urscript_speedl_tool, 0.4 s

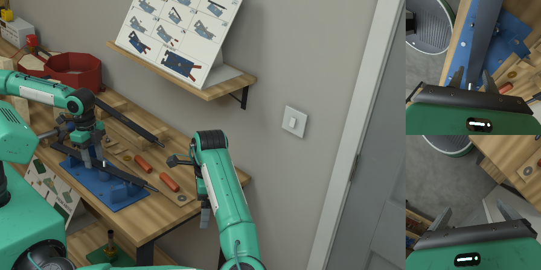R 65 872 1023, -1 100 0, -7 0 100, 110. L -283 946 1319, 18 98 -10, 51 -1 86, 46. Base. Camera 1830, 4 53 85, 100 -8 0

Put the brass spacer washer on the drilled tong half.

speedl(in_tool([0.000, 0.000, 0.000, 0.00, 0.00, 0.00]), a=5) # right
rq_move(0) # right
speedl(in_tool([-0.012, 0.075, -0.052, 0.01, 0.10, 0.01]), a=5) # left
rq_move(149) # left
set_base([0.000, 0.000, 0.000])
